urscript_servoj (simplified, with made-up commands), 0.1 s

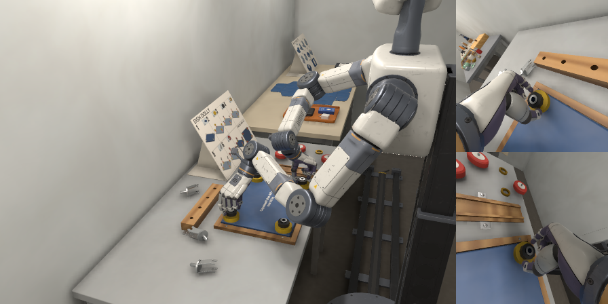R joints 67 22 -107 100 84 -100 -146, 345 -130 58, -1 1 -100, -65 -76 0, 29, tips 15 17 124, 15 77 126, 6 43 74, -10 41 66, -22 39 59. L joints 29 16 -48 91 -5 -106 98, 535 157 57, 1 -1 -100, -52 -85 0, 28, tips 15 -17 124, 15 -77 125, 6 -43 74, -10 -41 66, -21 -39 60. Torso joints 802. Base. Camera 88 1218 847, 35 -83 -44, -93 -37 -4
right: servoj([1.1735, 0.3912, -1.8748, 1.7507, 1.4746, -1.7448, -2.5462])
right: rq_move(179)
right: set_thumb([0.015, 0.017, 0.124])
right: set_index([0.015, 0.077, 0.126])
right: set_middle([0.006, 0.043, 0.074])
right: set_ring([-0.010, 0.041, 0.066])
right: set_little([-0.022, 0.039, 0.059])
left: servoj([0.5058, 0.2774, -0.8438, 1.5855, -0.0891, -1.8490, 1.7059])
left: rq_move(180)
left: set_thumb([0.015, -0.017, 0.124])
left: set_index([0.015, -0.077, 0.125])
left: set_middle([0.006, -0.043, 0.074])
left: set_ring([-0.010, -0.041, 0.066])
left: set_little([-0.021, -0.039, 0.060])
set_torso([0.802])
set_base([0.000, 0.000, 0.0000])

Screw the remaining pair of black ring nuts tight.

right: servoj([1.2804, 0.2970, -2.0695, 1.8632, 1.3234, -1.7345, -2.7944])
right: set_middle([0.006, 0.044, 0.073])
right: set_little([-0.021, 0.040, 0.059])
left: servoj([0.5270, 0.2286, -0.8331, 1.5243, -0.1008, -1.9361, 1.8091])
left: rq_move(181)
left: set_index([0.015, -0.076, 0.125])
left: set_middle([0.006, -0.043, 0.075])
set_base([0.000, 0.000, -0.0001])
